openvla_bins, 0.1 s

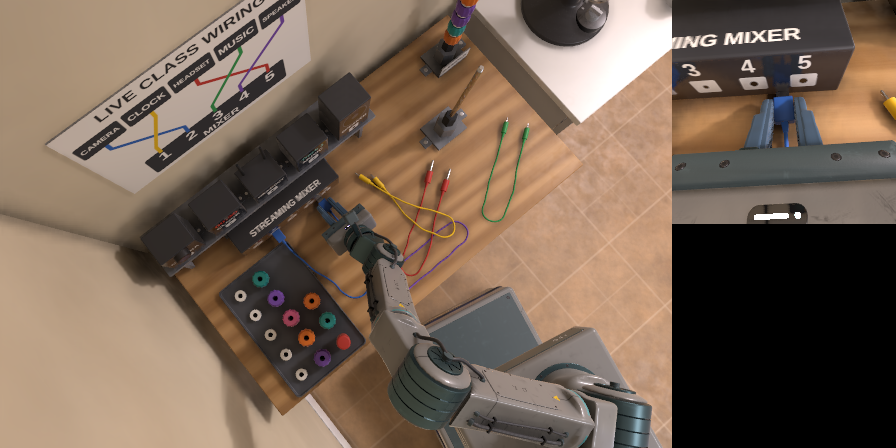R -21 -40 1210, -53 -55 65, 77 -64 9, 20. Camera 1206, 0 -15 -99

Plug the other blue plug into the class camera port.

128 128 128 128 128 128 0
